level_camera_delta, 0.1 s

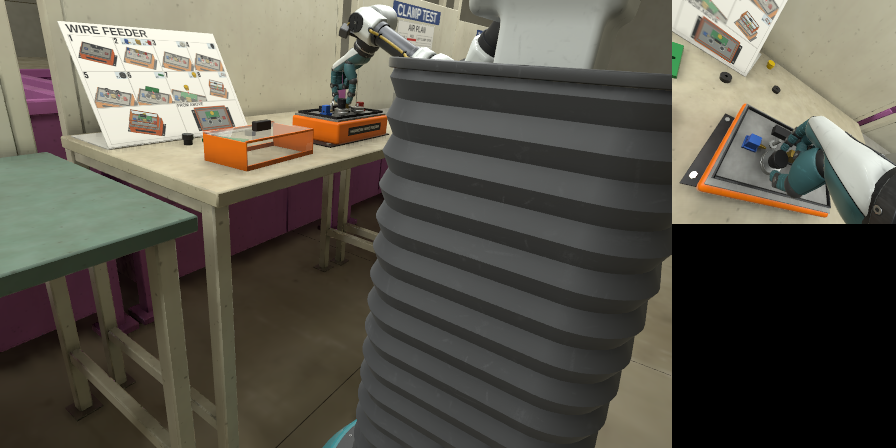R 27 122 1223, 2 100 0, -67 1 74, 19, tips 16 23 124, 15 71 126, 6 44 71, -10 41 62, -22 41 56. Base. Camera 1089, 2 38 92, 100 -6 0

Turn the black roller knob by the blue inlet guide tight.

R500499501499442501501t500499500i500500500m500500501r500500501l500500501 B500500500
